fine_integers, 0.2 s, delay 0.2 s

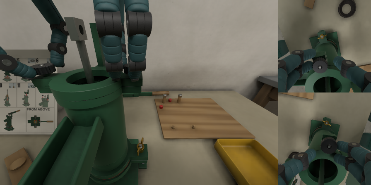R 341 21 275, 0 1 -100, -97 -23 0, 30, tips 0 -23 145, 12 27 148, -12 22 146. L 346 141 277, 0 0 -100, 96 -28 0, 30, tips 0 23 145, 12 -22 147, -12 -26 147. Base. Head 0 30. Camera 198 -2 309, 87 0 -50, 0 -100 0
34090,2137,27529,-24631,19464,86,2999,0,-2269,14504,1151,2652,14762,-1152,2227,14639,34649,14129,27691,25083,18868,23,3018,0,2332,14538,1151,-2216,14701,-1152,-2577,14729,0,0,0,-16,5247

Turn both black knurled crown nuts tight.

32334,391,27479,-24602,19462,66,2724,0,-2275,14499,1152,2172,14713,-1152,2100,14692,32214,13625,27641,25069,18864,35,2804,0,2258,14554,1151,-2173,14622,-1152,-2145,14696,26,29,2,-13,5247
